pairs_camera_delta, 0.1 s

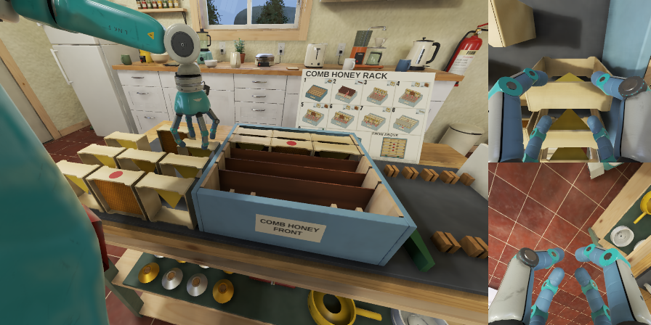R 468 248 -102, 3 83 56, 40 -53 75, 22, tips 0 -18 123, 18 0 123, 0 18 123, -18 0 123. L -124 -63 491, 0 83 55, 84 -30 46, 68, tips 0 41 123, 41 0 123, 0 -41 123, -41 0 123. Base. Head 46 34. Camera 360, 0 -83 -56

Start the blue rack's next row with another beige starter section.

R: position x=+0 y=+0 z=+0 grip=-1 thumb thumb_x=+0 thumb_y=-1 thumb_z=+0 index index_x=+1 index_y=+0 index_z=+0 middle middle_x=+0 middle_y=+0 middle_z=+0 ring ring_x=+0 ring_y=+0 ring_z=+0 | L: position x=-1 y=+8 z=+6 rotation rx=+0.0 ry=-0.2 rz=+0.0 grip=+1 thumb thumb_x=+0 thumb_y=+0 thumb_z=+0 index index_x=+1 index_y=+0 index_z=+0 middle middle_x=+0 middle_y=+0 middle_z=+0 ring ring_x=+0 ring_y=+0 ring_z=+0 | base forward=+0 left=+0 turn_left=+0.0 | head pan=-0.1 tilt=+0.0
